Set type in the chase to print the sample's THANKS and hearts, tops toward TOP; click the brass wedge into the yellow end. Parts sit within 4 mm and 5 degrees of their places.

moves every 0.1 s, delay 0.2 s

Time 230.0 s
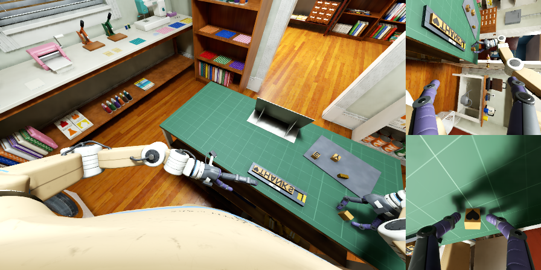C555 R650660261467593485541500409048t500468646i500532647e611585240 L530618280591534476533406491126t500575646i500426647e411586289 E510555

hold
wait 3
R498497498
hold
hold
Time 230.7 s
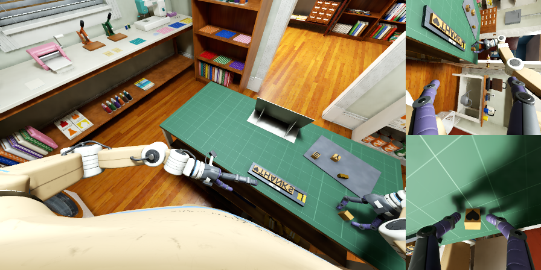C555 R650660261466593485541500409048t500468646i500532647e612585240 L530618280591534476533406491126t500575646i500426647e411586289 E510555

hold
Rt500509500i500492500
Rt500512500i500488500
Rt500513500i500488500
Rt500506500i500495500
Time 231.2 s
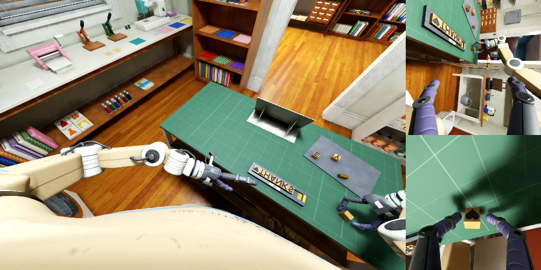C555 R650660261466593485541500409041t500472646i500529647e611585240 L530618280591534476533406491126t500575646i500426647e411586289 E510555

Rt500503500i500495500
Rt500507497i500490497
Rt500516494i500477491
Rt500521490i500470486
Rt500518492i500473488
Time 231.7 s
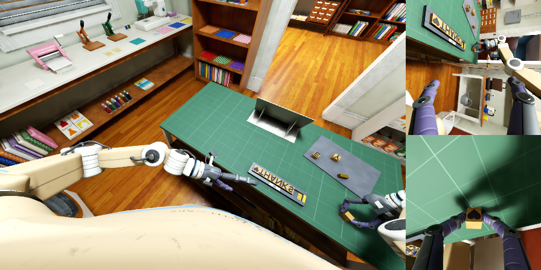C555 R650659261466593485541500409025t500480647i500522647e611585240 L530618280591534476533406491126t500575646i500426647e411586289 E510555

Ri500474489
Rt500517493
Ri500475489
Rt500516494
hold
R499497498499500499500
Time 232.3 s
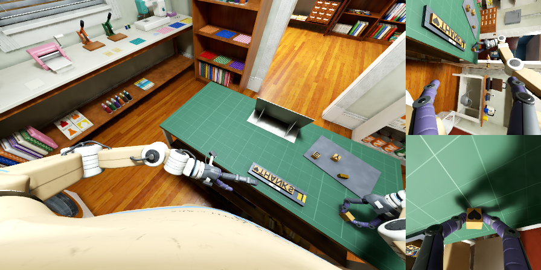C555 R650660261466593485541500409022t500482645i500521646e611585240 L530618280591534476533406491126t500575646i500426647e411586289 E510555

R499496497499500498500i500475490
R498494498i500476490
R497493499501500498500
R498492499502500495500t500516494
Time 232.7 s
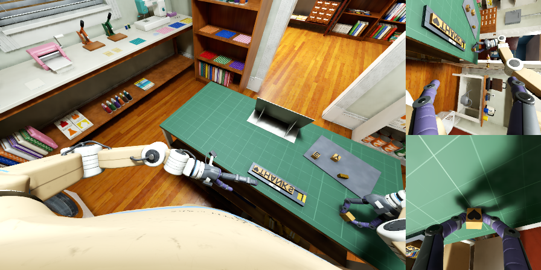C555 R650659260467593484541499409022t500482646i500520646e611586240 L530618280591534476533406491126t500575646i500426647e411586289 E510555

R498492498503500492500
R497493498506500487500
R495495498508499483500
R494496497510499478500
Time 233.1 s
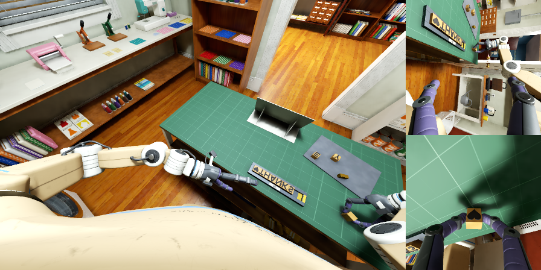C555 R650657260474596487540498409022t500482646i500520646e605591238 L530618280591534476533406491126t500575646i500426647e411586289 E510555

R494497497512500475500t500515494i500477491
R494498497513500473500
R495499496513500472500
R496499497513500472500e465504438
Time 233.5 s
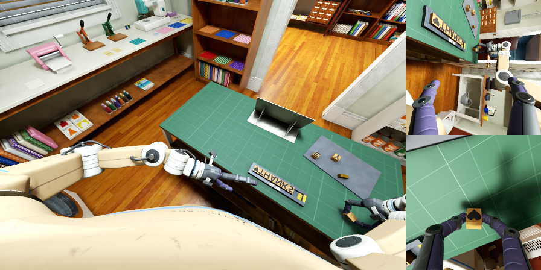C555 R649655260503600500541499409022t500482646i500520646e587601230 L530618280591534476533406491126t500575646i500426647e411586289 E510555

R495501498514500471500e478493421
R493503499515499472500
R493504498515499472500
R494505497515500471500
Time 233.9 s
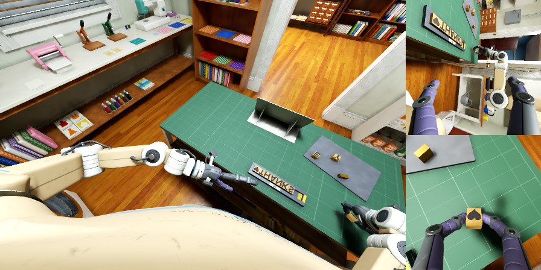C555 R649655260542589517540499408022t500482646i500520646e572603206 L530618280591534476533406491126t500575646i500426647e412586290 E510555

R495506496513500471500
R496506496511500474500
R496506497510500478500
R497505498508500483500
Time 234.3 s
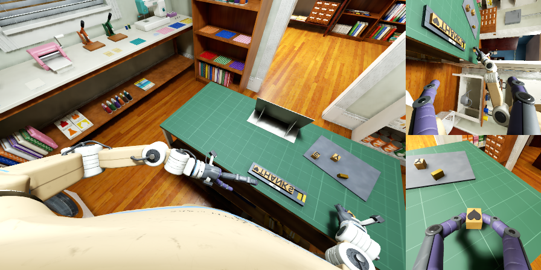C555 R648657260572561533540502409022t500482646i500520646e563599194 L530618280591534476533406491126t500575646i500426647e412586290 E510555

R498504498505500489500
R499502499503500494500
R499501499501500497500
R499500499
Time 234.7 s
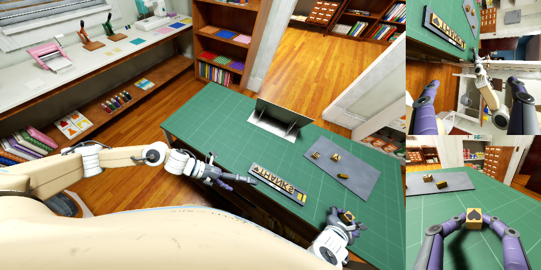C555 R647659259584538539541502409022t500482646i500520646e559600197 L530618280591534476533406491126t500575646i500426647e412586290 E510555

hold
hold
hold
hold
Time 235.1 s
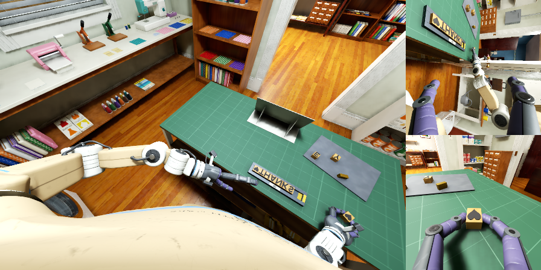C555 R647659259585536539541502409022t500482646i500520646e559600198 L530618280591534476533406491126t500575646i500426647e412586290 E510555

hold
R501499500
hold
R500499499
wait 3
R499501499
R499503499
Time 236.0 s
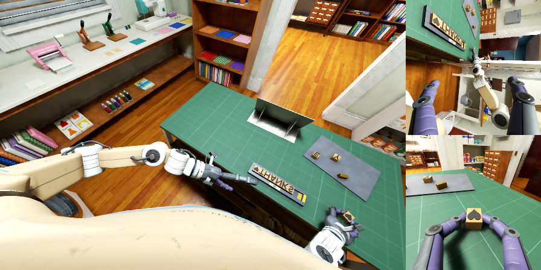C555 R647660259585536539541502409022t500482646i500520646e559600198 L530618280591534476533406491126t500575646i500426647e412586290 E510555

R500503500
R500502500
R500502499
R499501499
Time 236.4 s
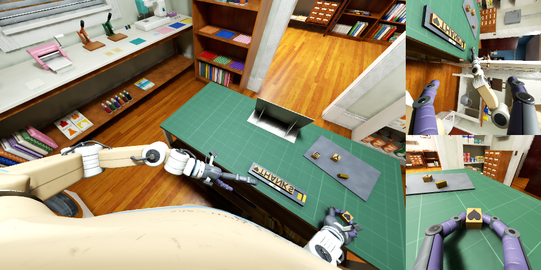C555 R648661259585536539541502409022t500482646i500520646e560600199 L530618280591534476533406491126t500575646i500426647e412586290 E510555

R499501499
R499502499
R499499499
hold
